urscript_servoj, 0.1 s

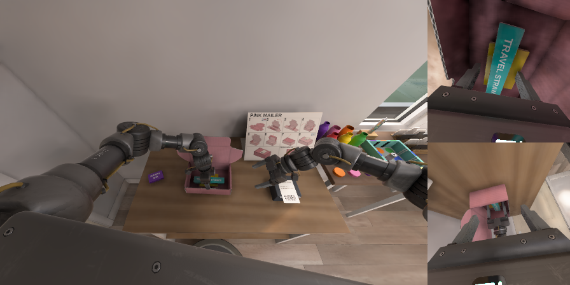R joints 66 43 -90 102 -46 9 47, 461 -130 168, -8 67 -74, -99 -12 1, 91. L joints 65 17 -102 84 -61 -20 70, 469 101 30, 1 -11 -99, 99 12 0, 75. Torso joints 878. Base. Camera 126 13 769, 64 11 -76, 17 -99 0
servoj([1.1550, 0.7555, -1.5678, 1.7839, -0.8079, 0.1530, 0.8150]) # right
rq_move(45) # right
servoj([1.1339, 0.2984, -1.7777, 1.4745, -1.0716, -0.3454, 1.2284]) # left
rq_move(80) # left
set_torso([0.878])
set_base([0.000, 0.000, 0.0000])

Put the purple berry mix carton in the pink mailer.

servoj([1.1500, 0.3049, -1.7678, 1.5044, -1.0957, -0.3442, 1.2536]) # left
set_base([0.000, 0.000, -0.0002])
